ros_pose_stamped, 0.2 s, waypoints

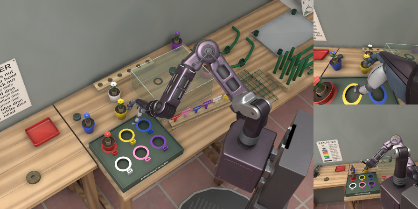R 521 -19 138, 44 38 -81, 67 -75 0, 63, tips 13 1 104, 20 77 105, 5 77 105, -9 34 56, -18 33 50. Base. Camera 28 824 1511, 25 -55 -80, -89 -45 3
pose: {position: {x: 0.5208, y: -0.0188, z: 0.1382}, orientation: {x: -0.890, y: -0.340, z: -0.286, w: 0.106}}
gripper: {position: 0.0635}
thumb: {thumb_x: 0.0129, thumb_y: 0.0012, thumb_z: 0.1043}
index: {index_x: 0.0198, index_y: 0.0772, index_z: 0.1050}
middle: {middle_x: 0.0054, middle_y: 0.0773, middle_z: 0.1054}
ring: {ring_x: -0.0087, ring_y: 0.0340, ring_z: 0.0556}
little: {little_x: -0.0181, little_y: 0.0327, little_z: 0.0499}
base: {forward: 0.0000, left: 0.0000, turn_left: 0.000}

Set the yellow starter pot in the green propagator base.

pose: {position: {x: 0.5813, y: -0.0947, z: 0.1232}, orientation: {x: -0.889, y: -0.339, z: -0.287, w: 0.108}}
gripper: {position: 0.0641}
thumb: {thumb_x: 0.0119, thumb_y: 0.0008, thumb_z: 0.1042}
index: {index_x: 0.0203, index_y: 0.0771, index_z: 0.1049}
middle: {middle_x: 0.0054, middle_y: 0.0776, middle_z: 0.1054}
ring: {ring_x: -0.0087, ring_y: 0.0340, ring_z: 0.0548}
little: {little_x: -0.0178, little_y: 0.0327, little_z: 0.0498}
base: {forward: 0.0002, left: 0.0004, turn_left: 0.000}
